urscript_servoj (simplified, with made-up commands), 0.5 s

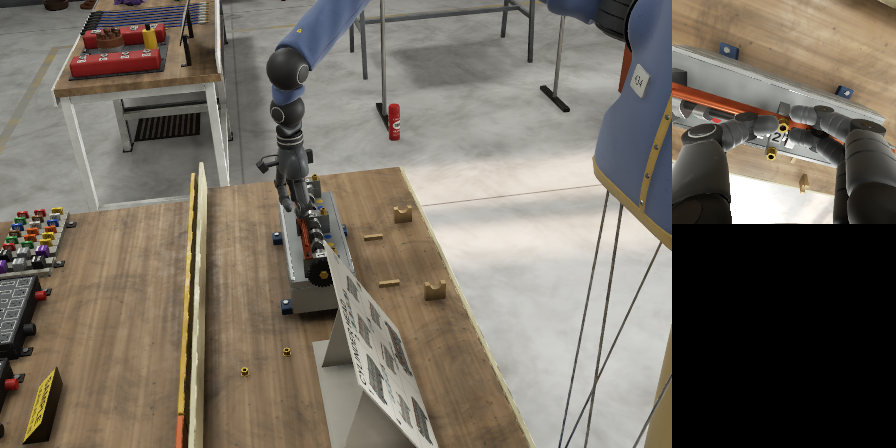R joints 108 50 -133 99 -60 6 -147, 754 -443 176, 0 0 -100, 23 -97 0, 12, tips 0 -18 158, 15 16 160, -15 17 160. Torso joints 871. Base. Camera 873 1090 1081, -12 -84 -52, -98 17 -5
servoj([1.8834, 0.8761, -2.3253, 1.7236, -1.0402, 0.1111, -2.5679])
rq_move(235)
set_thumb([0.000, -0.018, 0.158])
set_index([0.015, 0.016, 0.160])
set_middle([-0.015, 0.017, 0.160])
set_torso([0.871])
set_base([0.000, 0.000, 0.0000])

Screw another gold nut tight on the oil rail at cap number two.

servoj([1.8901, 0.8695, -2.3373, 1.7212, -1.0322, 0.1191, -2.6409])
rq_move(247)
set_thumb([0.000, -0.013, 0.158])
set_index([0.015, 0.011, 0.160])
set_middle([-0.015, 0.012, 0.160])
set_base([0.000, 0.000, -0.0001])
